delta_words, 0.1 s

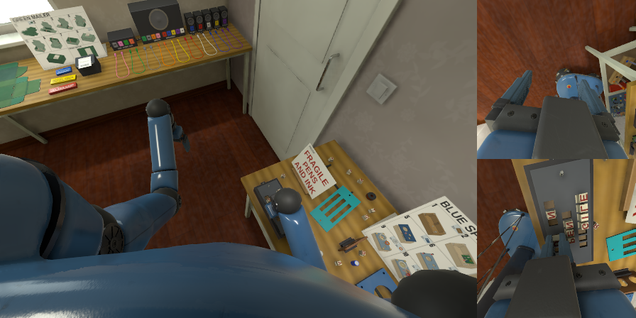R 147 746 208, 4 99 16, 91 -10 40, 13. L -278 700 480, 0 100 0, 98 0 -17, 94. Base. Camera 1586, 0 86 51, 100 0 0

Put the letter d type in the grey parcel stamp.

R down 4 tipaway 0 close 2 L right 0 B500500500
